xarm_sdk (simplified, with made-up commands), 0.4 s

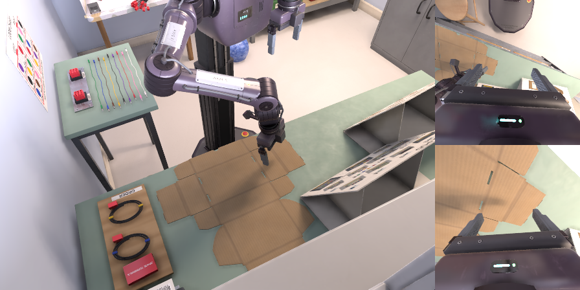R 462 -193 927, 10 16 -98, -28 95 12, 110. L 308 -16 1205, 0 0 -100, 0 100 0, 110. Base. Camera 864 -725 1764, -51 37 -78, 64 77 -6
right.set_servo_cartesian([462.0, -192.6, 927.0, 172.9, 8.0, -164.5])
right.set_gripper_position(850)
left.set_servo_cartesian([307.6, -16.0, 1205.3, 179.9, -0.1, -180.0])
left.set_gripper_position(850)
base.move(0.0, 0.0, 0.0)

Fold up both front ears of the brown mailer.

right.set_servo_cartesian([462.2, -191.7, 927.3, 172.9, 8.0, -164.5])
left.set_servo_cartesian([307.7, -14.6, 1205.3, 180.0, -0.1, -180.0])
base.move(0.0, -3.5, -1.2)
